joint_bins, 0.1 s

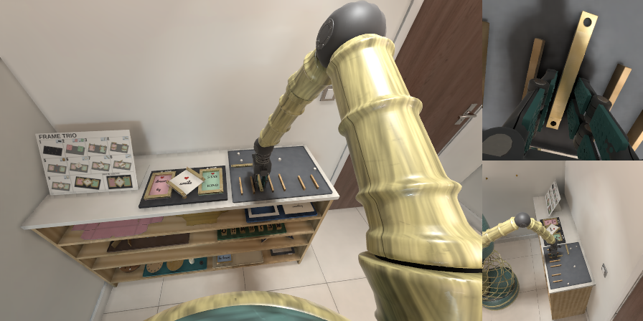R joints 124 7 8 99 -24 -27 23, 756 -204 25, 0 0 -100, -3 -100 0, 25. Torso joints 714. Base. Head -9 40. Camera 135 -12 721, 75 -11 -65, -15 -99 0

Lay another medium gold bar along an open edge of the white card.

128 128 128 127 128 127 128 1 128 128 128 128 128 128
